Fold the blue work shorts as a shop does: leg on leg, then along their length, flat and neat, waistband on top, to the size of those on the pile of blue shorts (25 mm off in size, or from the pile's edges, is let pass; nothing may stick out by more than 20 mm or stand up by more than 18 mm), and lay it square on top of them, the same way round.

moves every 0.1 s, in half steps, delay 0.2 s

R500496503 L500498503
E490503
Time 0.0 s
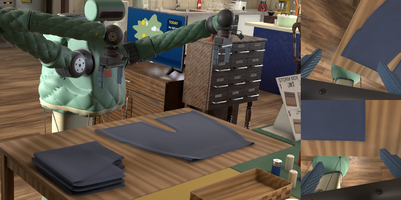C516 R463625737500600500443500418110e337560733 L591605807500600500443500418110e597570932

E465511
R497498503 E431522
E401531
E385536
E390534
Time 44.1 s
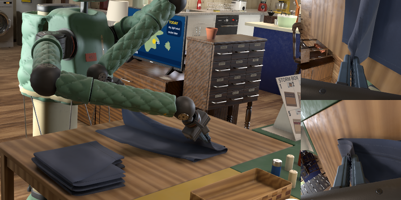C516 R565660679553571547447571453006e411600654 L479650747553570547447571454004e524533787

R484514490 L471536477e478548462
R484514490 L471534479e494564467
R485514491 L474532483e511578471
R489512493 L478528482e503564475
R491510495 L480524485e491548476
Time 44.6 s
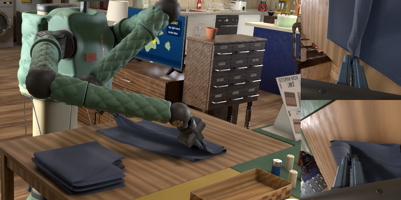C516 R560666675553571547447571453006e406603654 L470661740553570547447571454004e520547776

R491508495 L481518489e492542481
R491504495 L484516492e500546484
R493504498 L487512493e509550488
R497502500 L491508495e511546491
hold
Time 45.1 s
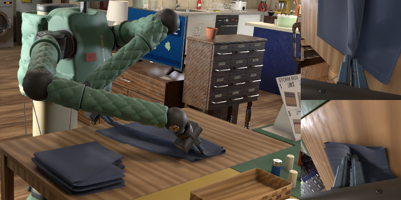C516 R558669673553571547447571453006e405605654 L465667736554570547447571454004e519558772

hold
hold
hold
R498496501
hold
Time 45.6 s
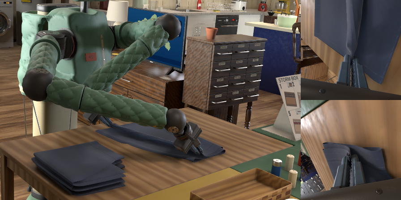C516 R558670673553571547447571453006e404605654 L465668735553570547447571454004e520560772

hold
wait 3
R498498501 L497502502
R498500501 L494506499
R496502501 L492508499
R496502501 L492508499
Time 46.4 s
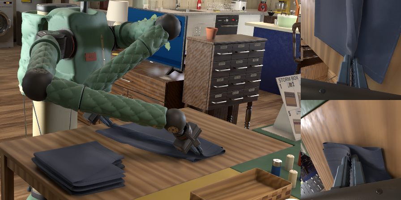C516 R558670673553571547447571453006e404605654 L465669735553570547447571454004e520560772

R496502501 L492508499e502530493
R497500500 L493506501e509538495
R498500501 L496502501e508532497
Le503518498
hold
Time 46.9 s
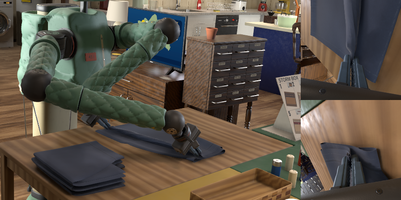C516 R557671672553571547447571453006e404606654 L463672734553570547447571454004e520565770

hold
hold
hold
R504492505500502500513 L502494506500500500513
R506488508500502500525 L506488508500500500526
R507484509500500500500 L509484511
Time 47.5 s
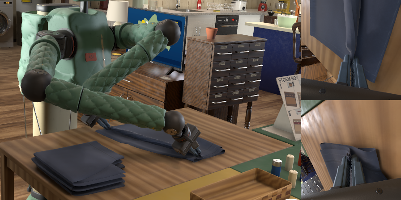C516 R557671672553571547447571454006e404606654 L463672734554570547447571454004e520566771

R507484509500500500536 L509486511500500500525
R507486509 L507486509
R507486509 L506486508
R500490503 L500490503
R492492496 L492494496
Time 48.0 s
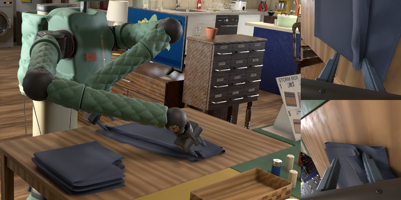C516 R559669674553571547446571454044e405605654 L465669736553570547447571454044e522564772

R484492490 L484494490
R479490486 L480490485
R478488484e489502499 L479488483e485518487
R479486486e492500499 L478488484e494530489
R482482486e494502499 L480486488e498536491
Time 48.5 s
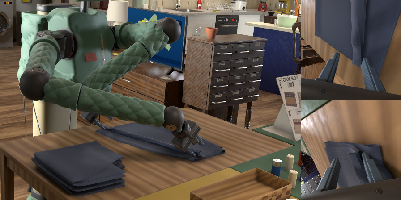C516 R555667671553571547446571454044e401604653 L461667732554570547447571454044e520564771

R482480486 L483482488e499532493
R483478488 L483478488e498522494
R484476490 L484476490e497526492
R487478493 L487480493e498524494
R492482496 L492484496
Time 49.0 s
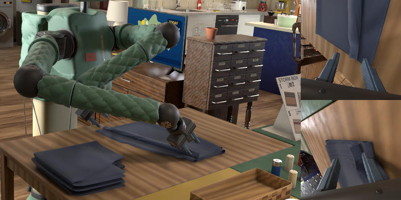C516 R550663667553571547446571454044e396601652 L456662728553570547447571454044e520569769

R497488500
hold
hold
hold
hold
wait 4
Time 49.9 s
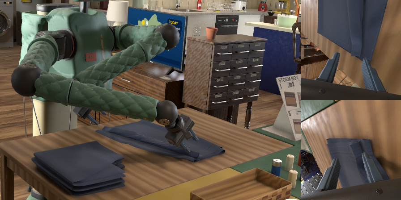C516 R549661666553571547446571454044e395601652 L455661728554570547447571454044e519570769

hold
hold
hold
hold
hold
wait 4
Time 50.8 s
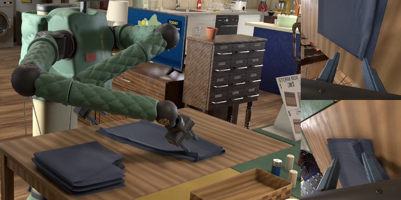C516 R549661666553571547446571454044e395601652 L455661728554570547447571454044e519570769

R501496504498500501495 L500498503497500502495
R502496503495500504500 L501498504497500505500
R504496505492500506500 L502498506493500508500
R505498506490500510500 L502500509492500509495
R506500508490500513500 L503500510489500511500
R509498508488500514500 L505500509488500514495
R509500508487500515500 L505502509485500517500
